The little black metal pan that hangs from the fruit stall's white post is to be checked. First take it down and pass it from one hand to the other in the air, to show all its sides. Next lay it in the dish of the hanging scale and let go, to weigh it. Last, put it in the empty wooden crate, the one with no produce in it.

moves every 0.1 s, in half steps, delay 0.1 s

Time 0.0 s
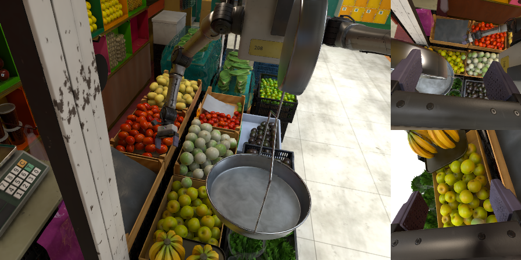C537 R475733519502555417412541525094e489646609 L584524463422560515522504597094e666563444

hold
R501492496500502497500 L491508511499504507500
R500478487500506490500 L477522530498510516500
R498460480499510482500 L459540552496518528500
R497446472497514475500 L446554569496524538500
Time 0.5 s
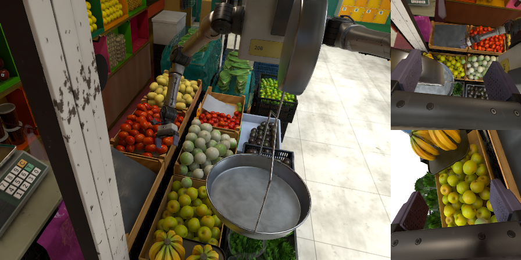C537 R475729517502555417415545528094e487645609 L581528468418554519526507596094e666566443

R497436465498518470500 L442564577497526546500
R498428460497518468500 L444570578497526549500
R498424460496518466500 L450576577499526550500
R500424462497520465500 L456580572499524550500
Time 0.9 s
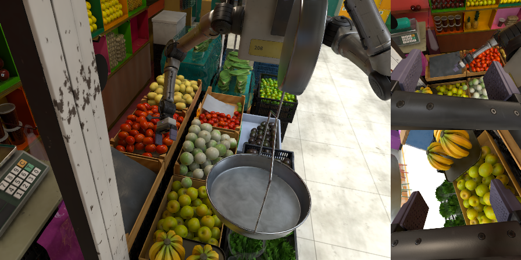C537 R474715509503553415432563537094e480638610 L568542484409525534539521589094e657589441

R500424462497520465500 L465586567502522550500
R498422460496518466500 L475592562506520551500
R500422462496518466500 L486600550509516550500
R500422462496520466500 L498606539512512550500
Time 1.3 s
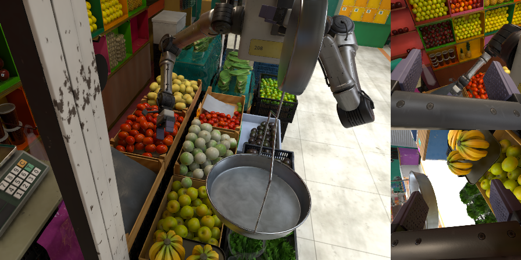C537 R474698500504550414457579544094e473631609 L561561498413489548542536583094e648625451

R501426463497518468500 L510602523516508545500
R500434467498516470500 L519594508520502539500
R499436466497516472500 L529590495523498536500e552600660
R501432466496518469500e499506494 L542592482530492533500e564574662
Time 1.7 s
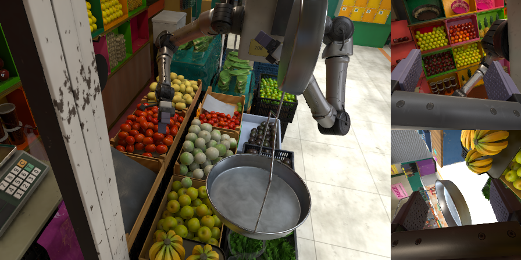C537 R474683493504548412483587547094e469627608 L564582502424456548533537587094e654659483

R502426461497518468500e502510491 L553590468535488533500e563554669
R501424460497520468500e503516487 L558580459541484529500e540538673
R499422459496520466500e504522482 L557566450544480524500
R501422460496520466500e506528479 L555552446547478521500
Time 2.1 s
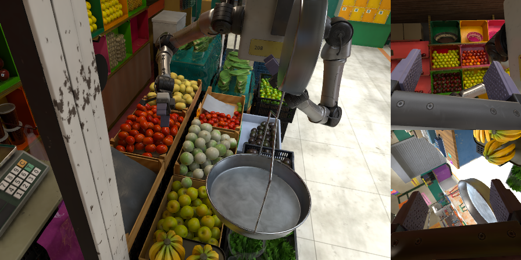C537 R475667484503546411511588546094e469629606 L576600495434429524517517597094e665672520

R501422460496520466500 L547538446549480518500
R501424460496520466500 L538524448549480515500
R501424460497522468500 L528516451549478513500
R501426460497522468500 L516508457551478509500
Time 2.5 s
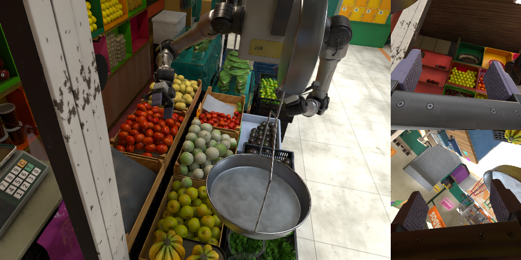C537 R475650476501543410540582540094e470636600 L585608484443419486501482598094e662673547

R502426458496520466461 L504500462552480508500
R502426458495520468500 L488496470552480502500
R501428460496522469500e503536421 L469494478551482497500
R502430461497522468500e501530414 L450498486550484488500
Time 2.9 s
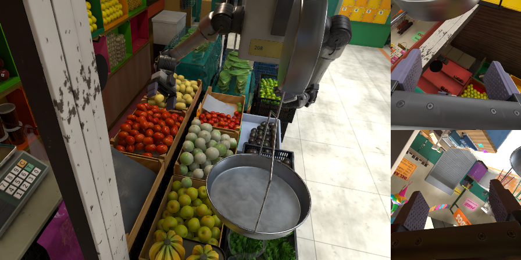C537 R475634467497541409565570529087e471644587 L585608476451430448488446583094e652670562

R501428460496522466500e497522409 L437504494547486479460
R501430460496522466500 L429514500543490468460
R504432460497522468500 L426526503539496460460e479512453
R504432460496522469500 L432536503531500453500e479514443
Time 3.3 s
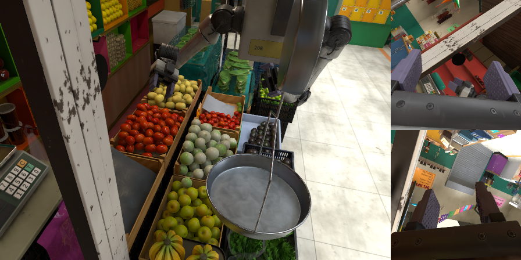C537 R476618458492541409584551516055e471649567 L571610475448462424469425559090e642670563

R502434461495522468500 L438546502527502450460e476512440
R505436461495522468500 L444552500522502449500e474510442
R504436462496522469500 L451556497519504446500e472506448
R504438462496522469500 L459562494517506445500e471504452
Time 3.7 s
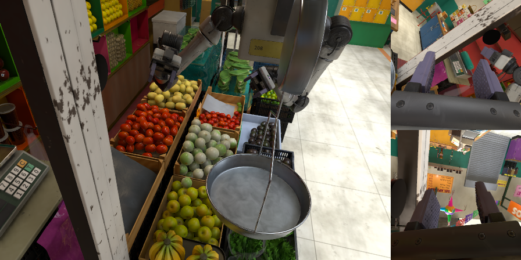C537 R477604450486541410596530499055e471648546 L558620475440498420443431545054e637672552

R504440462495522468500 L466564491515506445500e470502457
R506446467495520471500 L472566491512506446500e472500461
R505454474496516476500 L476568489512508446500e479498453
R502468481498512483500 L480570487512508446500e490500429
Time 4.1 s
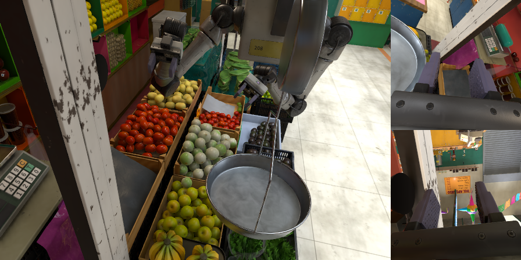C537 R478592442482542411598507483055e474643525 L550634473443531424421455542045e631673543

R501480486499508489500 L487570485509506446500e491498430
L492570484506506447500
R500498500 L494566485508508451500e490496444
L495550486507506462500e498494440
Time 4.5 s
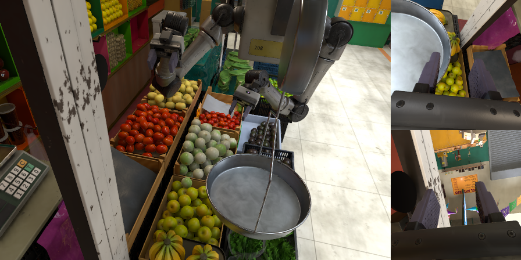C537 R478588440480543412598500478055e476640518 L548649470457556430411487544045e629672529

L499532489503504474500e499494459
L500516497
hold
hold
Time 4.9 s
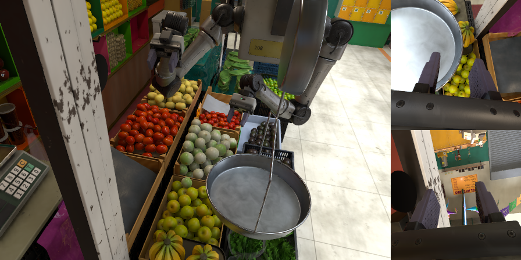C537 R478588440480542412598500478055e476640518 L547656468464564432411500546045e628671521

hold
B500495500
B500484500
B500468500
B500455500
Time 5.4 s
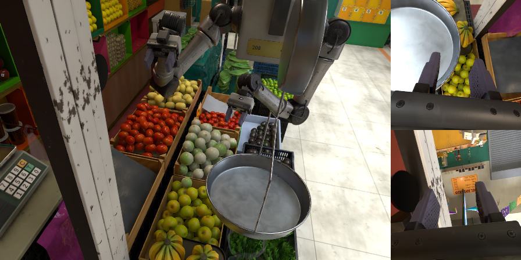C537 R474588441481542412598500478055e473640518 L543656469464564432411500546045e626671522

B500447500
B500445500
B500448500
B500457500
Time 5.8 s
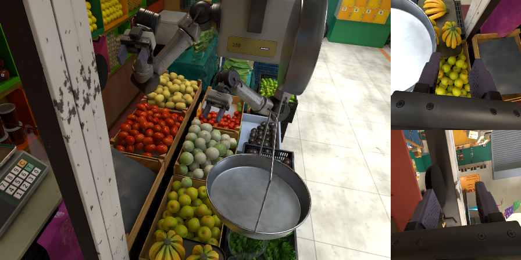C537 R452588446480542412598500478055e452640523 L521655474464564432411499546045e605671526

B500470500
B500486500
hold
hold
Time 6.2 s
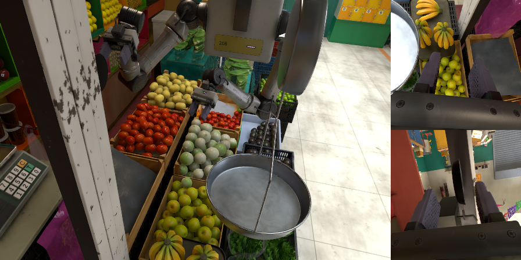C537 R440588448481542412598500479055e438640526 L510655477464564432411500546045e591671529

hold
hold
R500500500
hold
hold
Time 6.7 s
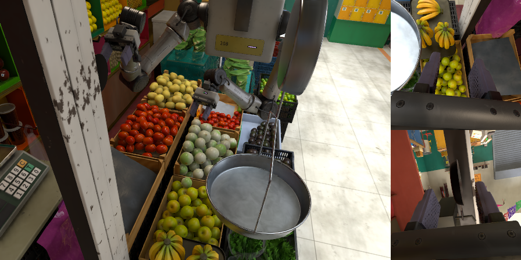C537 R441588448480542412598500478055e439640526 L511655476464564432411500546045e592671529

R491496473
R483492446
R480492434
R482500435500500500460
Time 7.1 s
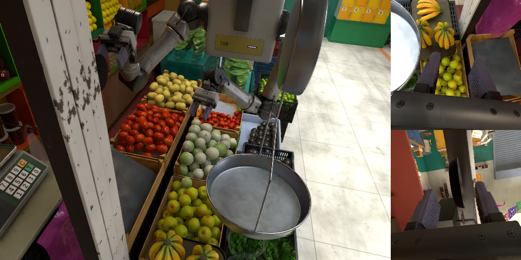C537 R439587441481543412598500479055e439638523 L510655476464564432411500546045e591671529

R486510443500500500460
R488514457500500500460
R494510478
R499504492499500502460
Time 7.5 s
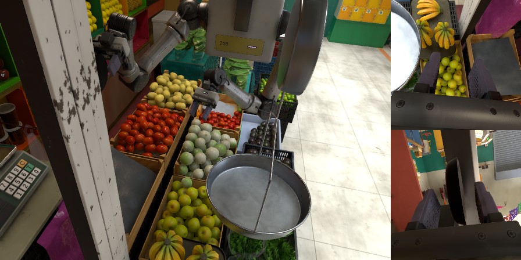C537 R436589430481543412598500479049e441636518 L510655477464564432411500546045e591671529

R500500500497500500460
R500500500500500500465
hold
R500500500
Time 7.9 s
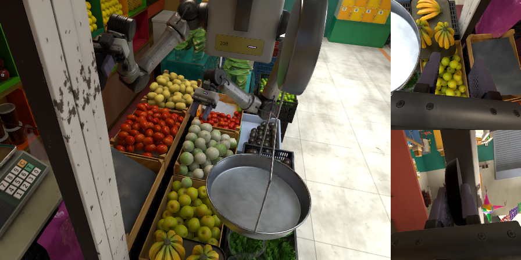C537 R436589429480542412598500479018e441636518 L510655477464564432411500546045e591671529

hold
hold
R510490497
R519482495
R525482494
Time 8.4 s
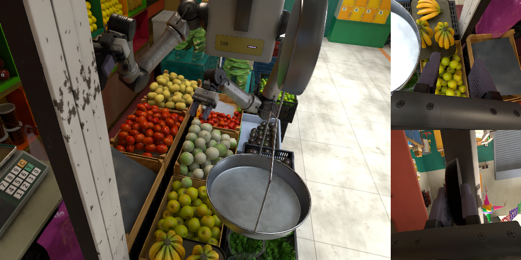C537 R437589429480543412598500479018e441635517 L510655477464564432411500546045e591671529

R526486495
R526484495
R526480493
R537482491496500502500
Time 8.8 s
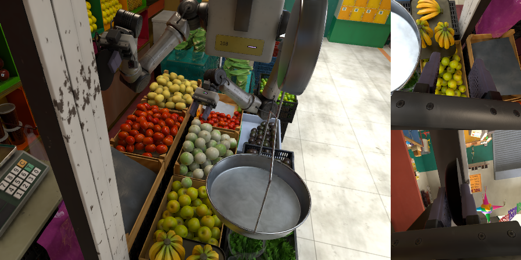C537 R442585428480543412598500478018e443634513 L510655477464564432411500546045e591671529

R546494493496496505500
R544522502495490513500
R535542510489484524500
R529556515486482527500
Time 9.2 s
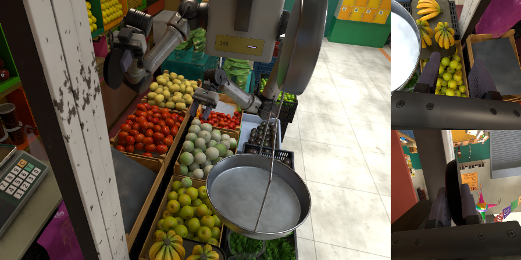C537 R451585427481539410598505482018e446635512 L510655476464564432411500546045e591671529

R528558517485480529500
R528558517487480530500
R526560518487480530500
R528560517487480530500
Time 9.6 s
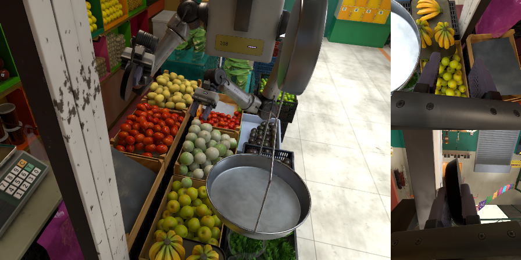C537 R458597431487526404597525494018e444645526 L510655477464564432411500546045e591671529

R529560518487480530500
R529558518486480527500
R528558519486480527500
R526558518487480530500
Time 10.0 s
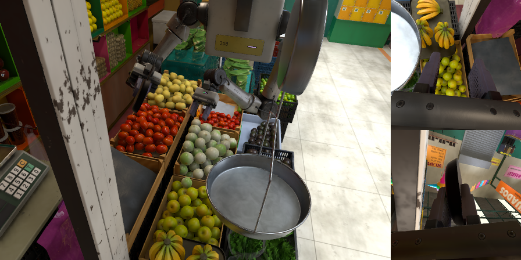C537 R464610435498514401589545505018e442651543 L510655477464564432411500546045e591671529

R529560518487480530500
R529560518487480530500
R529560518488480529500
R529560518486480527500
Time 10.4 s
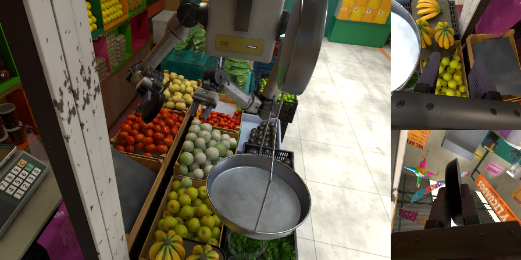C537 R470623439511505401575565511018e439652555 L510655477464564432411500546045e591671529

R529560518485480529500
R531560519487480530500
R528560519487480530500
R528562519488480529500
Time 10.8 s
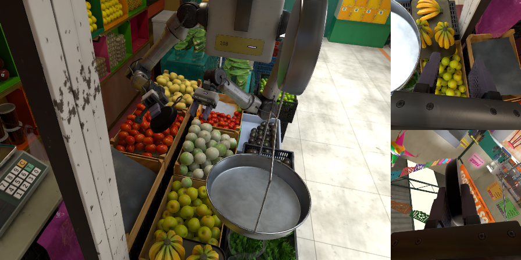C537 R477637443525499403557581514018e436651563 L510655477464564432411500546045e591671529

R531562519488480529500
R529560518487480530500
R528560519485480529500
R528562519486480527500
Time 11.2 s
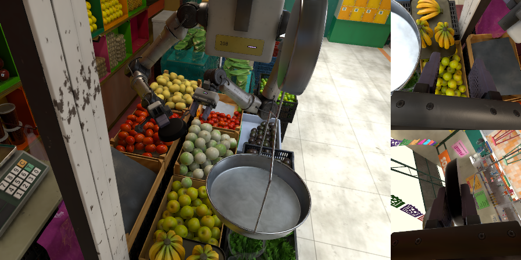C537 R483650447540496409535593512018e435650566 L510655477464564432411500546045e591671529

R530564521488482529500
R530562521487482530500
R528558519488482529500
R522546514490484523500
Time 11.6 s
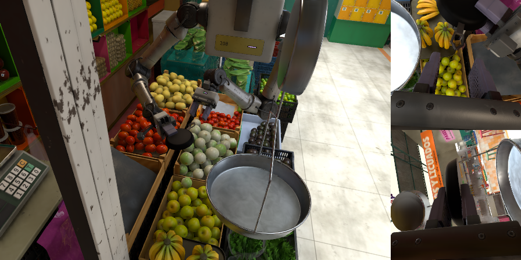C537 R489664452554497416512599505018e436651566 L510655477464564432411500546045e591671529

R515532510493488515500
R509516505
hold
R500500500500500500500
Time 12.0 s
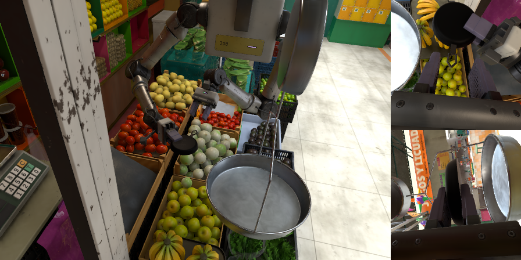C537 R493672454561500421500600500018e436651565 L510655477464564432411500546045e591671529

hold
L500502497
L494512482
L484524465
L475534450
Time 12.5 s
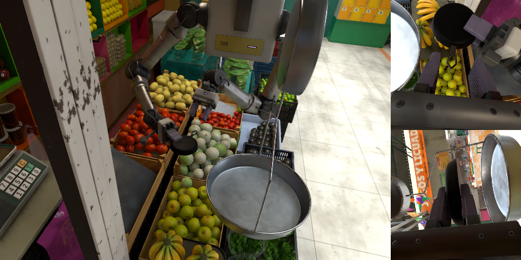C537 R493672455561500421500600500018e436651565 L510657475464564432411500546045e591671528

L475540447
L481536460500498500500
L487532475500500500460
L493528487500500500460
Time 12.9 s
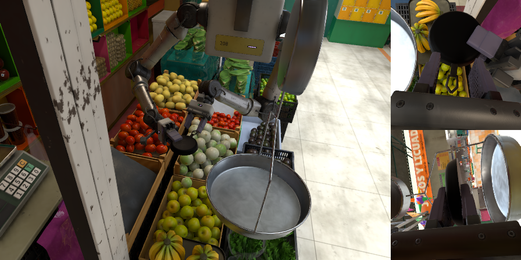C537 R493672454561500421500600500018e436651565 L505664465465564432411500546045e590670523

L499524492500500500460
L500514497e499502507
L500504500500500500460
hold
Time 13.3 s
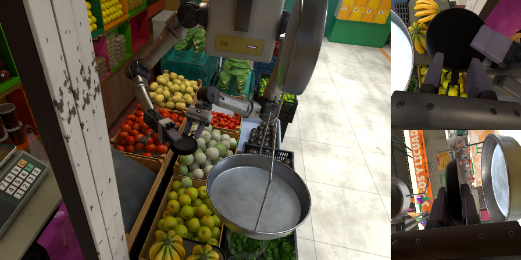C537 R493672454561500421500600500018e436651565 L504669463465564432411500546032e591670523

hold
L500500500
hold
hold
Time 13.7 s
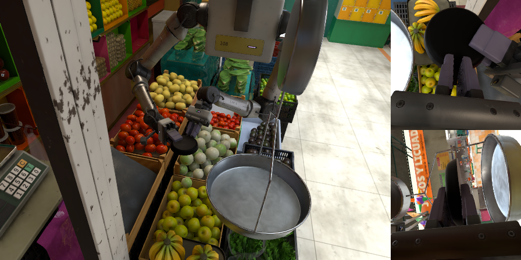C537 R493672454561500421500600500018e436651565 L504669463464564432411500546011e591670523

R498500499500500500532
hold
hold
hold
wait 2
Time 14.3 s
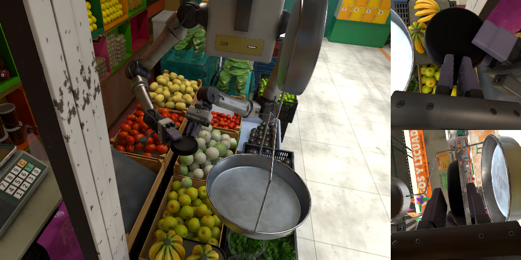C537 R493672454561500421500600500037e436651565 L504669463465564432411500546011e591670523

hold
hold
R493500509 L511498496500496500500
R482500526 L533500487500486500500
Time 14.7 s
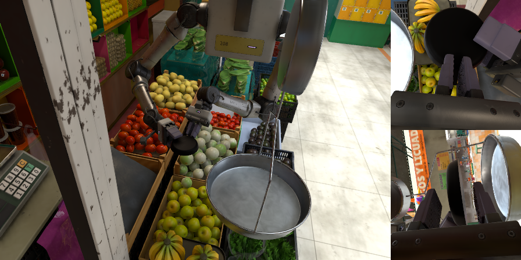C537 R493672454561500421500600500050e436651565 L504669463465564432411500546011e591670523

R468500544 L556504480500478500500
R457500558 L573510471498470499500
R451500566 L579518460498466499500
R448500566 L574528454500464500500e517506514
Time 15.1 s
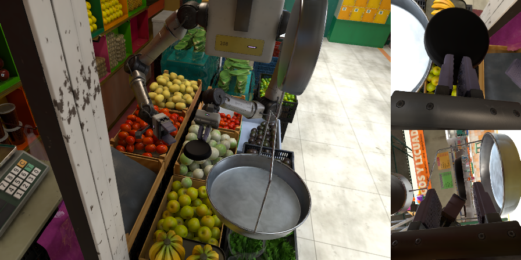C537 R485671465561500421500600500050e433648574 L517671458478565427404500529011e595671525

R457500555 L571536449500464500500
R468500541 L565540449498464499500
R483500522 L566542445497464500500
R493500509 L566548445499464502500
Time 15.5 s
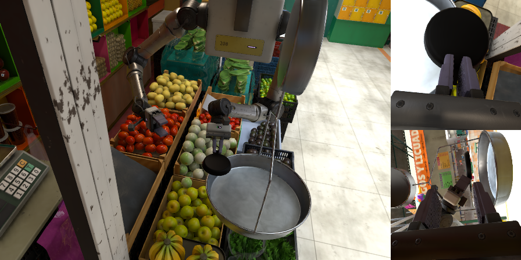C537 R477672476561500421500600500050e430643585 L533679447499565424400500502011e598672526

L563556448500466500500
L560566456498472499500
L551576467498480499500
L542586479500488500500
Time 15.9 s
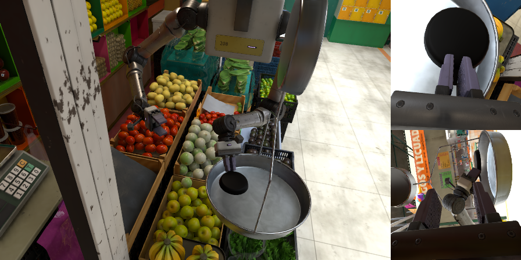C537 R476671476561500421500600500050e429642587 L546692436516564425402500479011e600672524

L529586489
L519574495
L512558497500500500500
L506540499
